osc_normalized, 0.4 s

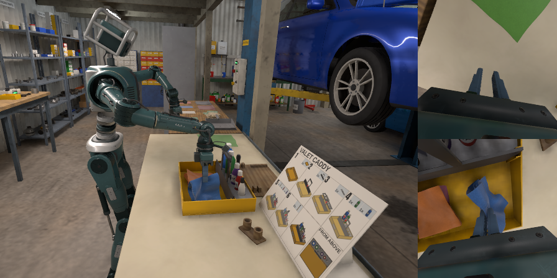R 463 -523 104, 1 -11 -99, 0 -99 11, 4. L 395 223 140, 19 0 -98, 29 -95 6, 22. Base. Camera 306 -1448 588, 17 93 -31, 99 -16 4

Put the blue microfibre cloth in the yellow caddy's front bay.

[0.000, 0.115, -0.094, -0.177, 0.001, 0.000, 0.90, 0.000, 0.000, 0.000, 0.000, 0.000, 0.000, 0.60, 0.000, 0.000, 0.000]
